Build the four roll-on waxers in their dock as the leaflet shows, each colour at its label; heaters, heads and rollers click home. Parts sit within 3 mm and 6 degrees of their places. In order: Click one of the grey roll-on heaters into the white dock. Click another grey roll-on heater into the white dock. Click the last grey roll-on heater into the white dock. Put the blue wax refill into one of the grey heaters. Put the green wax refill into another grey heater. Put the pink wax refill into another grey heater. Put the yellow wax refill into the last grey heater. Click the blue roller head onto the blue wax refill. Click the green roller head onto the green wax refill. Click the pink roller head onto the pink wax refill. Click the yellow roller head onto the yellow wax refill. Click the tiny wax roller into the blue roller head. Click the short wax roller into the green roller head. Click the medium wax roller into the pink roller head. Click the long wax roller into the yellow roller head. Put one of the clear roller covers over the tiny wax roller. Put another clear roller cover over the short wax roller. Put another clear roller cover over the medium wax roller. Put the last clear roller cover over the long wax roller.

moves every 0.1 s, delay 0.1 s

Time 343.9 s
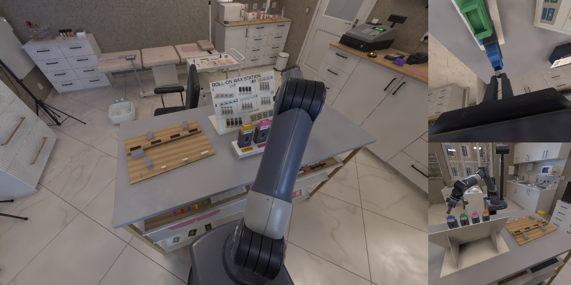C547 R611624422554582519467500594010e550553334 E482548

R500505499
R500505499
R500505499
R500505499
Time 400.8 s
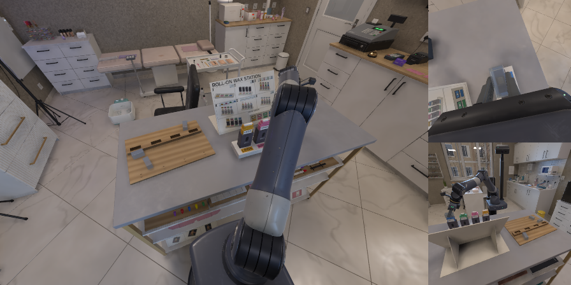C547 R610628422553584507531488406027e551560340 E482548

hold
hold
R499489499499500499500
R499480499497500498500
R499481500497500498500
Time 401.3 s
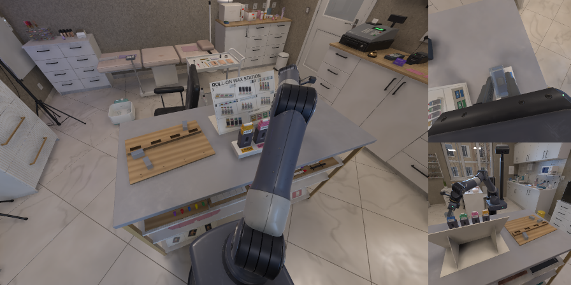C547 R610623422555584505531485406027e550560340 E482548

R499490500
R500495499
hold
hold
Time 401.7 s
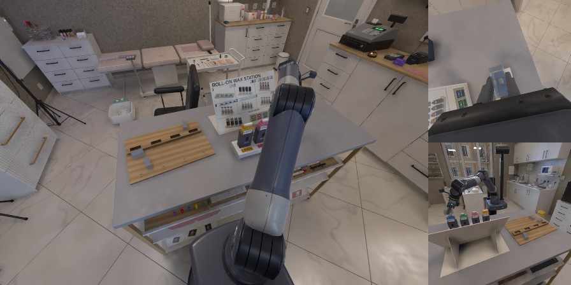C547 R610621422555583504531484406027e550560340 E482548

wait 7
R500500499
R500503498
R500505498
R500505498
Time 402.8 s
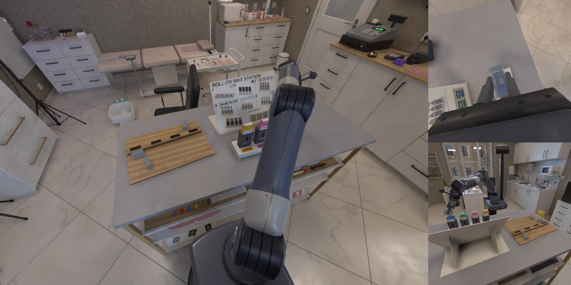C547 R610623422555583504531484406027e550560340 E482548

R499505498
R499505499
R499504499
R499505499
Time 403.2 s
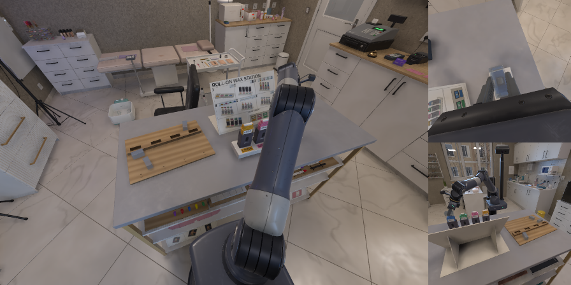C547 R610625422555583504531484406027e550560340 E482548

R499504499
R499504500
R500503499
R500503499
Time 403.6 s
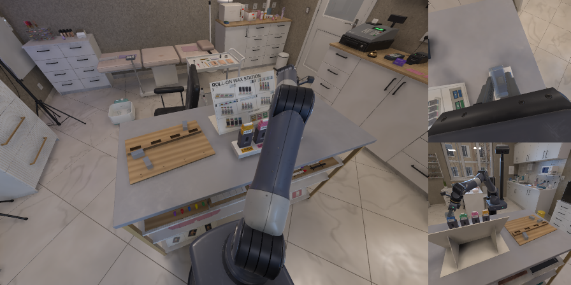C547 R610628422555583504531484406027e550561341 E482548

hold
R501501499
R502500498
R502500498
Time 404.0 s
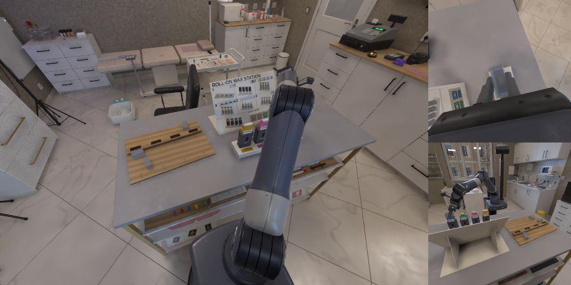C547 R610628422555583504531484406027e550561341 E482548

hold
R500501499
R500502499502500501500
R500502499504500504500
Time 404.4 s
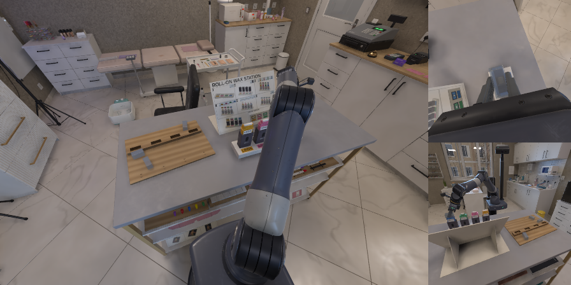C547 R610629422554584505531485406027e551561340 E482548

R500502498507499506500
R500503498508499507500
R500503498507500506500
R500503499504500504500
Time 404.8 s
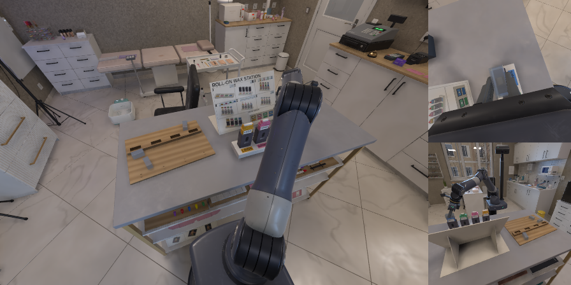C547 R610631421547587514532498405027e552557337 E482548

R499502499502500502500
hold
hold
hold
R500500499500500500514
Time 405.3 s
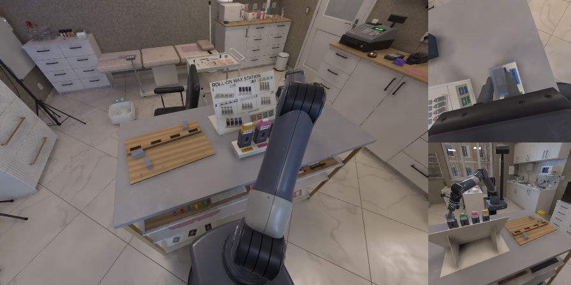C547 R610631421545588515532500405027e553557336 E482548

hold
hold
hold
hold
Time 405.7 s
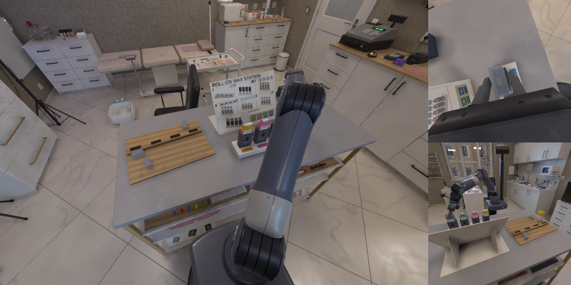C547 R610631421545588515532500405041e553557336 E482548

hold
R499488499
R497477499500499500500
R486469501500496500500
R471470502500493501500
R454480503500488501500
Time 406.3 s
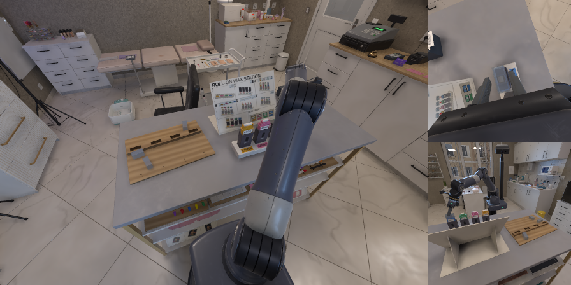C547 R606622422544588517536500407041e549553333 E482548

R443495503499485501500
R438506504499484502500
R437511503499484502500
R438513502499484501500
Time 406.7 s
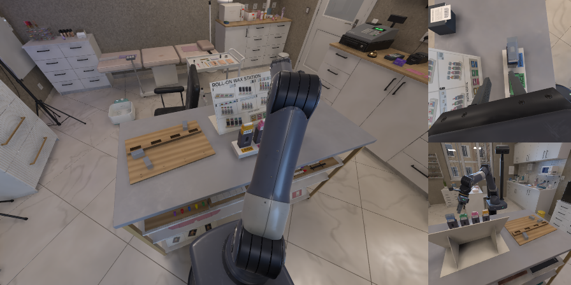C547 R578621424537589526558500419041e539546329 E482548

R438513501499484501500
R439514501498484502500
R438514501498484502500
R438514501499484502500
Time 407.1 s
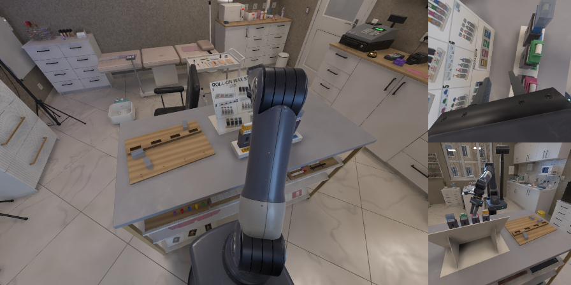C547 R555627425529590531574499433041e530544327 E482548

R439514502499484502500
R439514503499484501500
R439514503498484501500
R438513504498484501500
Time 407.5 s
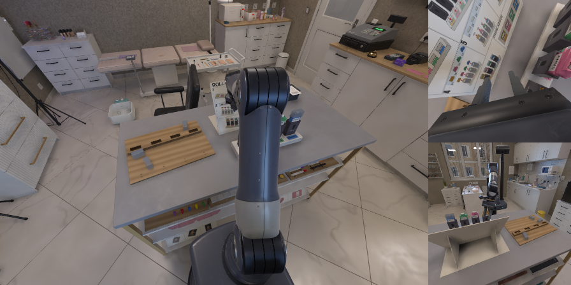C547 R528633427520591536588499452041e521545329 E482548

R439513506499485501500
R438514507499484501500
R439513509498484501500
R439514511498484501500
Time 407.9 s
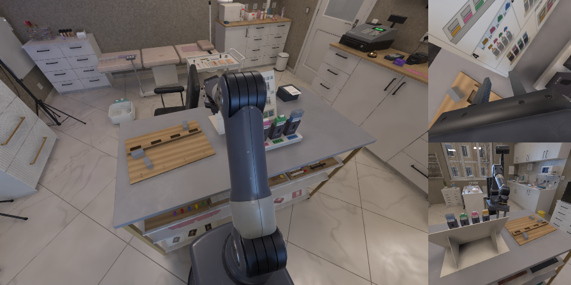C547 R497640431509593537597499477041e511551334 E482548

R441514513499484501500
R441515514499484501500
R444517513498485501500
R449519511499486501500
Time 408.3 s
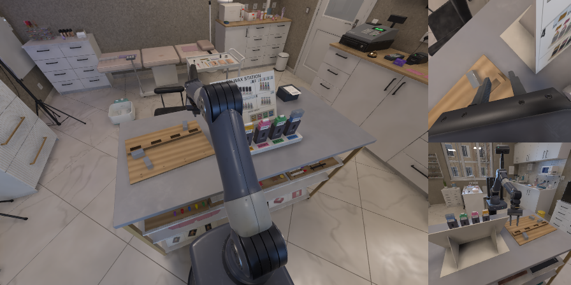C547 R475646436502593536600499498041e500563341 E482548

R457520509499488500500
R468521507499491500500
R479523505500494501500
R491519502501497501500
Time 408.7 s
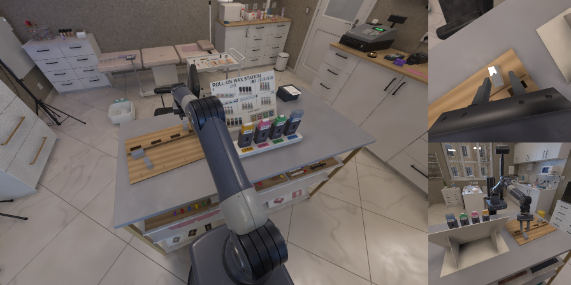C547 R458656440496594533599499514041e493576347 E482548

R498514500
R501507499
hold
hold
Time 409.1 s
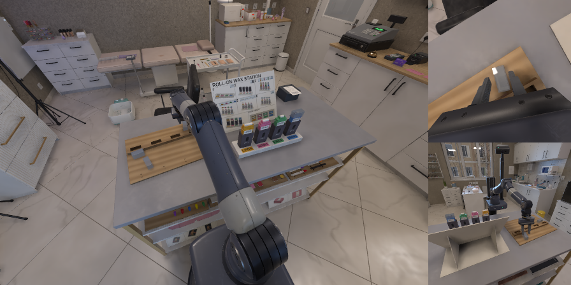C547 R456661440495594534599500515041e492578347 E482548

hold
hold
R502499500
hold
hold
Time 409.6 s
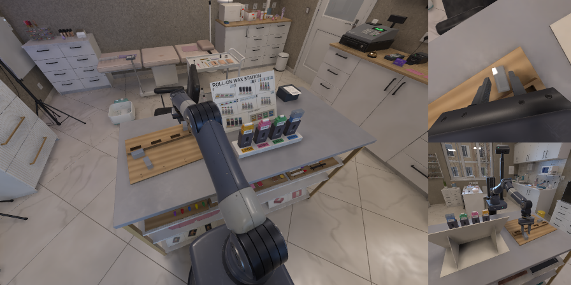C547 R457661440495594534599500515041e493578347 E482548

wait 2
R502499500
R502501500
R501503500
R501505499
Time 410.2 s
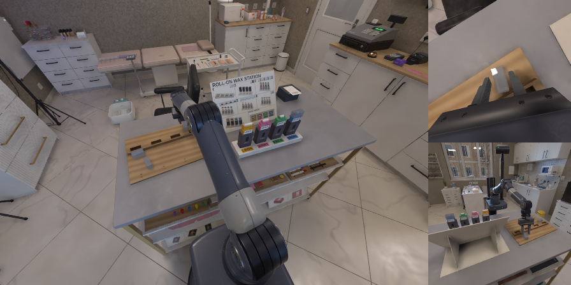C547 R457662441495594534599500515041e493578348 E482548

R501505499
R501505499
R501504499
R501504499
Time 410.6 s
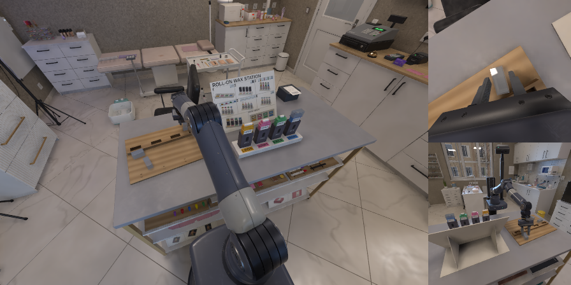C547 R457665440495594534599500515041e493579348 E482548

R501505499
R501506499
R501505500
R501505500
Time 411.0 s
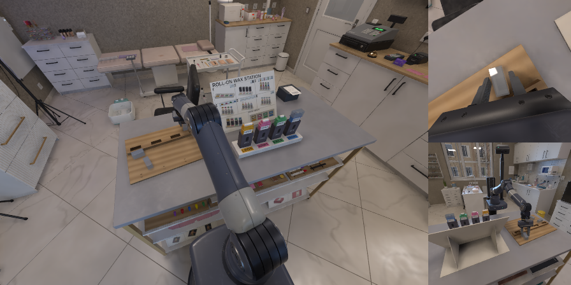C547 R457667441495594534599500515041e492580349 E482548

R501503499
R500501499
hold
hold
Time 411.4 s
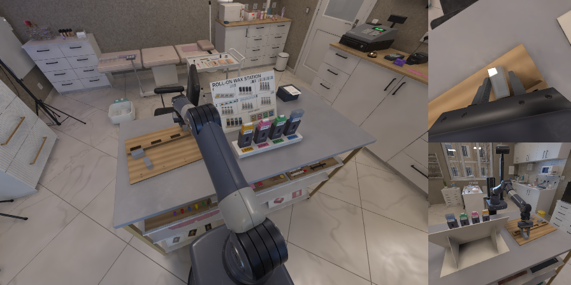C547 R457668441495594534599500515041e492581349 E482548

hold
R501499499500499500460
hold
R501499500500500500500
hold
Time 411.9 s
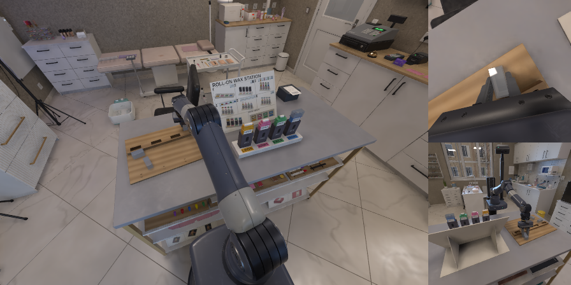C547 R457668441495594534599500516027e492581349 E482548

R501499499
hold
hold
hold
R501487499
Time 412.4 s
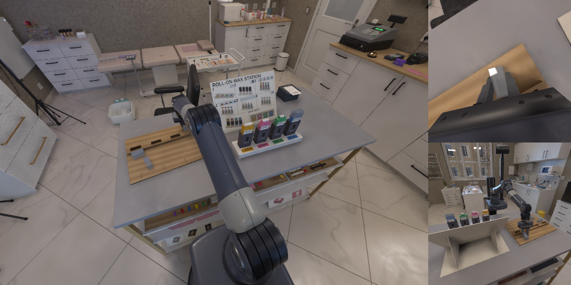C547 R457668440495594534599500516027e492581349 E482548

R502473499
R507459498500502500500
R513452496500504500500
R525447491500507499500
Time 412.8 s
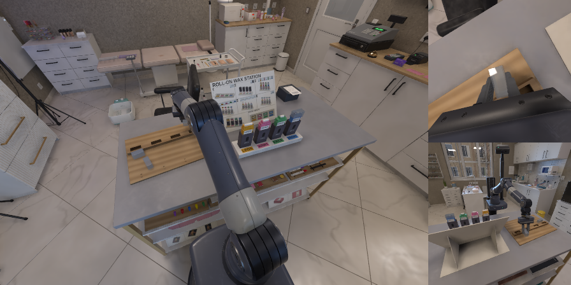C547 R459653440496594534599500513027e495572345 E482548

R538451487500511498500
R550463483501515498500
R559475480501518498500
R563483480500519498500
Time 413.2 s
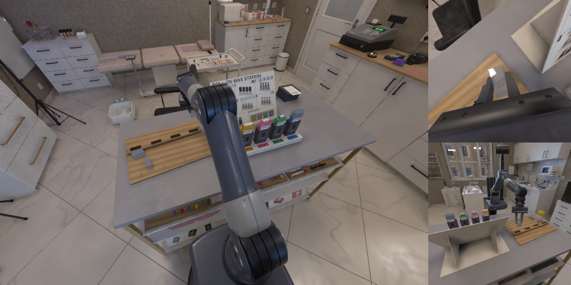C547 R479636433505593535600497492027e504555336 E482548

R565486482500520497500
R566489485500520497500
R568489487500520497500
R568489489500520497500
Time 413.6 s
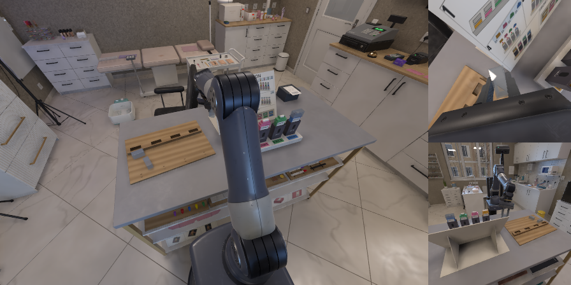C547 R511630426520593531591493460027e514547330 E482548

R567488491500520497500
R567488492500520497500
R567488492500520497500
R566488492499520497500
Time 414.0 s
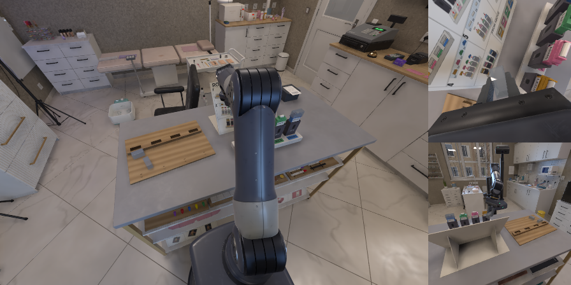C547 R536626423531592524578491438027e523544328 E482548

R567487492499520497500
R566488491499520497500
R565487490499521497500
R560489489499520498500
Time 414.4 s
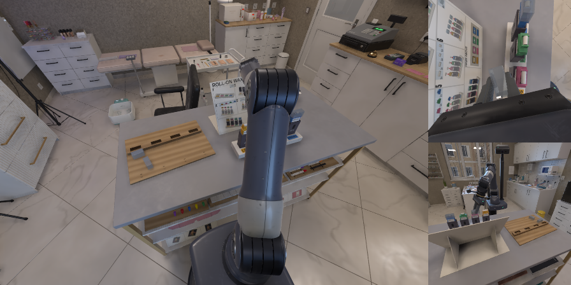C547 R565621419540591512555487417027e533546330 E482548

R554492489499518498500
R545495490499515498500
R536498492499513498500
R521504495499508498500
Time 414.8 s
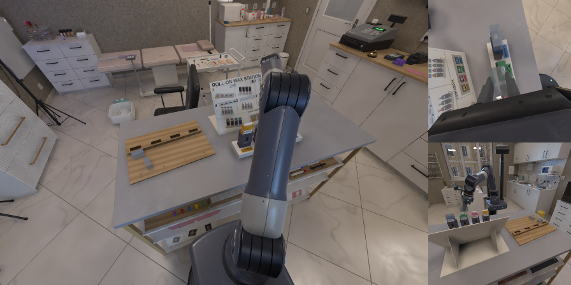C547 R586619415544590499532484406027e540550333 E482548

R509510497500503499500
R502507498
hold
hold
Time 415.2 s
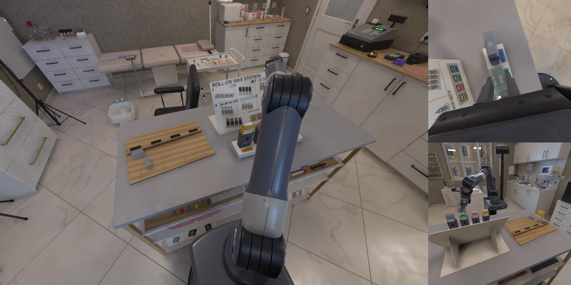C547 R587621414544590499530484406027e542551334 E482548

hold
hold
hold
R499500499
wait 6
R500500499
R500502499
